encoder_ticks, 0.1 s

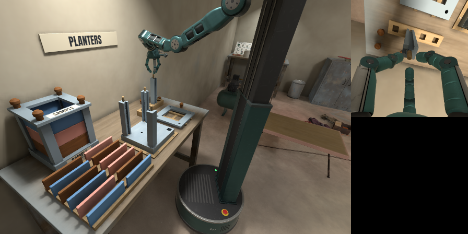R joints 31 49 52 -41 -104 -90, 500 -335 1064, 0 0 -100, 65 76 0, 28, tips 0 -22 152, 20 11 152, -19 11 152. Torso joints 844. Base. Camera 301 893 1398, 1 -87 -50, -100 -5 6
2401,2605,2635,1582,861,1029,28,0,-22,152,20,11,152,-19,11,152,844,0,0,2048

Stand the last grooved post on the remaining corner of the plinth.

2401,2612,2591,1588,889,1054,20,0,-18,152,17,9,152,-16,9,152,844,0,0,2048
